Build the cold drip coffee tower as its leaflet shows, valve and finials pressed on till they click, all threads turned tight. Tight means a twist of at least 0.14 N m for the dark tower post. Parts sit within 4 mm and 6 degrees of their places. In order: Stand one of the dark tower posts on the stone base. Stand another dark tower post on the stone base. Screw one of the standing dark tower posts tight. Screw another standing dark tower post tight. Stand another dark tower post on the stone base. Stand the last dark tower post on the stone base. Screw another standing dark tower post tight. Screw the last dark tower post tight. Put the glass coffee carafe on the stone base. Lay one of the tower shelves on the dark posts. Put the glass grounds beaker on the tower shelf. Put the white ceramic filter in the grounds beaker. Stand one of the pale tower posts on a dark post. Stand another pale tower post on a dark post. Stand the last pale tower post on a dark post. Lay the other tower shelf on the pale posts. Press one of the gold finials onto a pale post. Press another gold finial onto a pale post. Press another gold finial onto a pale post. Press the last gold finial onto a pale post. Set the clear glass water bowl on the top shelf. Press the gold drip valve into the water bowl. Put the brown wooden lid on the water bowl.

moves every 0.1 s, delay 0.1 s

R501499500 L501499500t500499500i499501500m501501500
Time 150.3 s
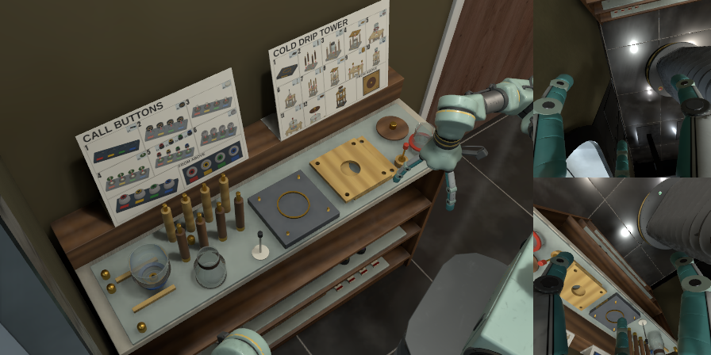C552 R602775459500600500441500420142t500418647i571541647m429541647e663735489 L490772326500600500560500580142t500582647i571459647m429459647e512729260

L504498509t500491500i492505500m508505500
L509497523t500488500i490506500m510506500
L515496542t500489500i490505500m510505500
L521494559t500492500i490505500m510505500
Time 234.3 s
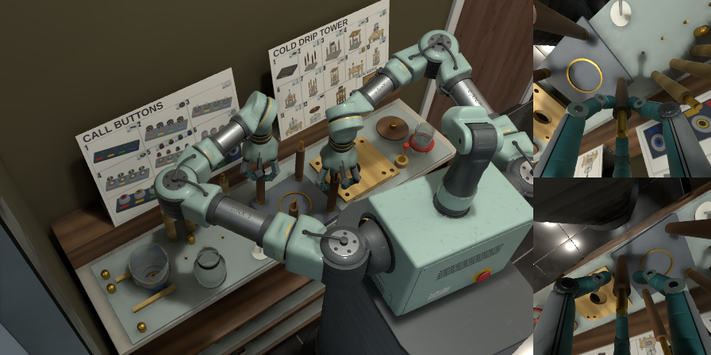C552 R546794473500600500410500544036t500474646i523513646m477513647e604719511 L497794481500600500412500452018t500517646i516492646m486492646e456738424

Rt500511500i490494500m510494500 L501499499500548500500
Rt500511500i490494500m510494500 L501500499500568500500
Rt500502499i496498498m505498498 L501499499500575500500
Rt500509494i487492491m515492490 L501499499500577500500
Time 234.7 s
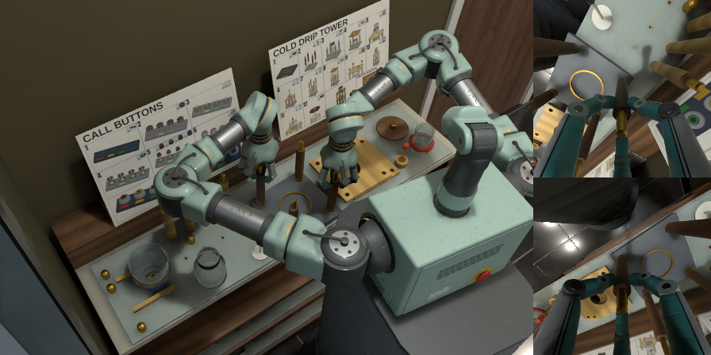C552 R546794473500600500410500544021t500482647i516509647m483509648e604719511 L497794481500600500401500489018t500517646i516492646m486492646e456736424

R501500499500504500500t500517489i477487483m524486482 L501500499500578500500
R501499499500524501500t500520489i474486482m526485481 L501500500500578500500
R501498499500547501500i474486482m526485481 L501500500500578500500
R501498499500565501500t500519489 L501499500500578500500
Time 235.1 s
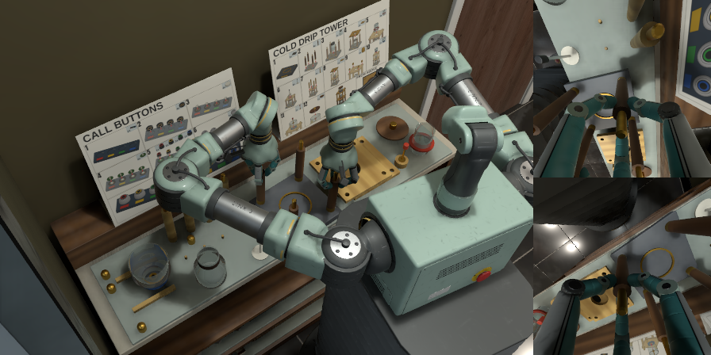C552 R546794473500600500413500549018t500483645i515508645m485509646e604719511 L497794481500600500426500567018t500517646i515492646m486492646e456731424

R501498499500574500500t500518490i475487483m525485482 L501499500500578500500i466519472m534520471
R501498499500577500500t500520489i474486482m527484481e503521505 L500500500501578500500
R501498499500578500500t500522487i471484478m530482477 L501499500501578500500
R501498499500578500500t500525485i468482474m532481473 L501500500501578500500
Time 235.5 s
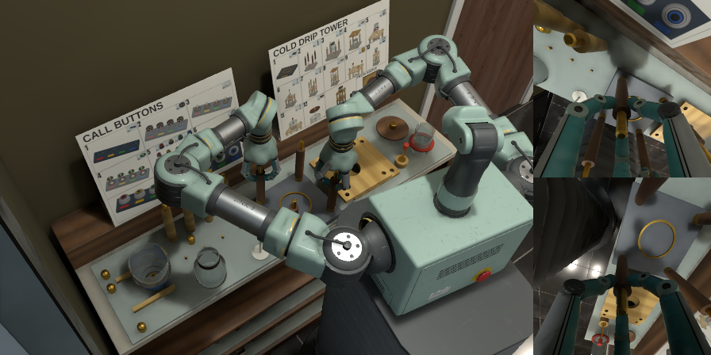C552 R546794473500600500470500595018t500483645i515508645m485509646e604724512 L497794481500600500502500600018t500517646i515491646m485492646e456727424

R501498499500578500500 L501500500500578501500
R501498499500579500500t500524485e502525503 L501500500500578501500
R502498499500579501500 L501499500500578500500
R502498499500579501500 L501499500500578500500
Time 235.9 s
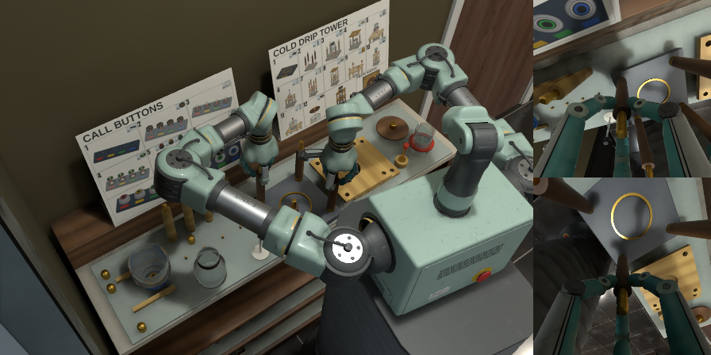C552 R546794473500600500552500585018t500484645i515508645m485509645e604731513 L497794480500600500577500564018t500517646i515491646m485492646e457723424

R502498499500578500500 L501500500500579500500
R502498499500578500500 L501500500501579500500
R502498499500578500500e498526498 L501500500501578500500
R502498499500578500500 L501500500500578500500
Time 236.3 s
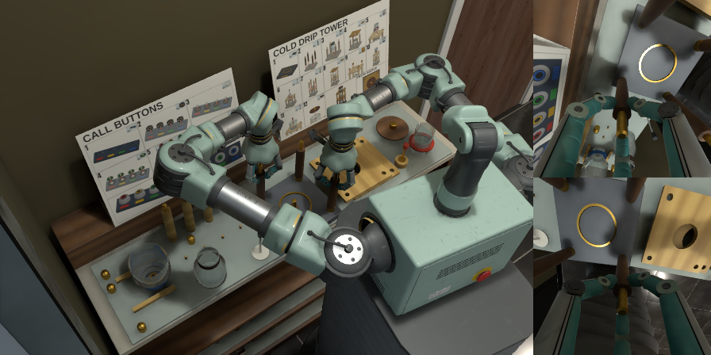C552 R546794473500600500599500516018t500483645i515508645m485509645e604739513 L497794480500600500599500483018t500517646i515491646m485492646e458719425

R502498499500578500500 L501499500500578500500
R502498499500578500500 L501500500500578500500
R502498499500578500500e495527494 L501500500500574500500
R502498499500577500500 L501500500500555500500
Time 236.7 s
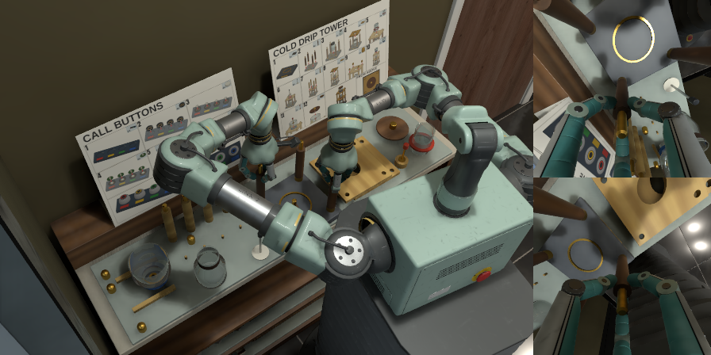C552 R546794474500600500576500435018t500483645i515508645m485509645e604747512 L497794480500600500552500415018t500517646i515491646m485492646e459716425

R501498499500576500500e498521496
R501498499499575500500e498510497
R501498499500573500500i467484474m531481474e499503499
R501498499500556500500
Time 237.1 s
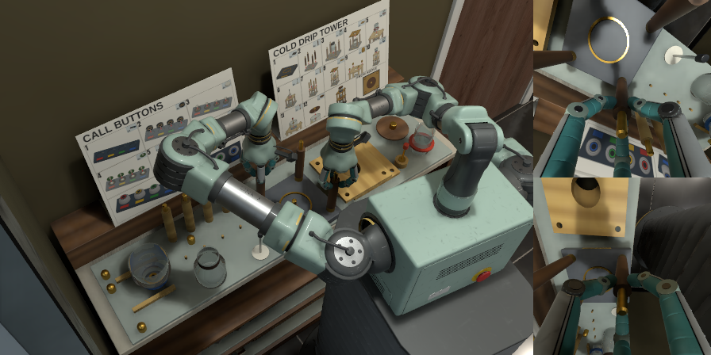C552 R546794474500600500503500400018t500483645i515508645m485508645e603754510 L497794480500600500507500400018t500517646i515492646m486492646e459714425

R501498499500534500500
Re501498501
hold
hold
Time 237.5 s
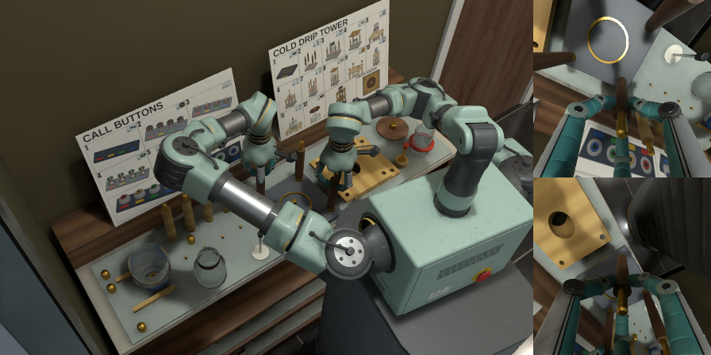C552 R546794474500600500455500411018t500483645i515508645m485508645e602755510 L497794480500600500506500400018t500517646i515492646m486492646e459714425

hold
hold
Rt500515492i479489487m521488487 Lt500483491i478513486m523513485
Rt500503499i496498499m504498499 Lt500497499i496503498m504503498
Rt500499500i501500500m499500500 Lt500501500i501500500m499500500
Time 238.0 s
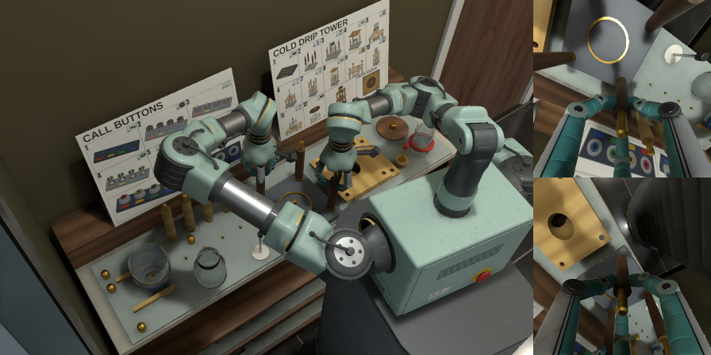C552 R546794474500600500454500411019t500483645i515508645m485508646e603754510 L497794480500600500506500400018t500517646i516492646m485492646e459714425

R501498499t500498500i502501500m498501500e501496501 Lt500502500i502499500m498499500
Rt500497499i502502499m498502499 Lt500503500i502498500m498498500
R502499499500496500500t500496500i504503500m496503500 L502499500500496500500t500506500i505497500m494496500
R502499499500476500500t500494501i505503501 L502499500500476500500t500507500i505496500m494496500
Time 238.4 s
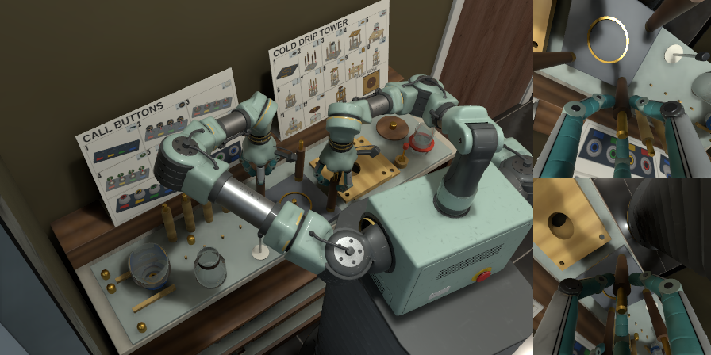C552 R546794473500600500455500411025t500479645i518510645m482510646e602753511 L497795481500600500506500400025t500521646i518490646m483491646e459714425

R502499499500453500500t500496501m496503501 L502498500500453501500t500504500i504497500
R502498500500435500500i503502501 L501498499500435501500e499505501
R501498500500426500500 L501498499500426500500
R501499500500424501500 L501498499501423500500
